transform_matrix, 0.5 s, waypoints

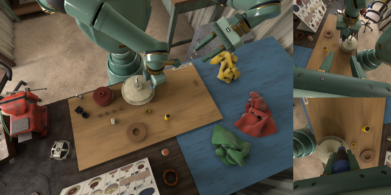R 490 56 217, -1 0 -100, 100 8 -1, 29. L 501 237 359, -1 -71 -70, -100 1 0, 45. Base. Camera 770 -78 801, -36 13 -93, 34 94 0
right matrix: -0.084 0.996 -0.008 0.490 0.996 0.084 0.003 0.056 0.004 -0.008 -1.000 0.217; gripper: 0.029
left matrix: -0.005 -1.000 -0.009 0.501 -0.702 0.010 -0.712 0.237 0.712 0.002 -0.702 0.359; gripper: 0.045
base: 0.000 0.000 0.000

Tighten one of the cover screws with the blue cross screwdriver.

right matrix: -0.201 0.980 -0.003 0.489 0.980 0.201 0.001 0.054 0.001 -0.003 -1.000 0.225; gripper: 0.019
left matrix: -0.002 -1.000 -0.005 0.501 -0.704 0.005 -0.710 0.237 0.710 0.002 -0.704 0.359
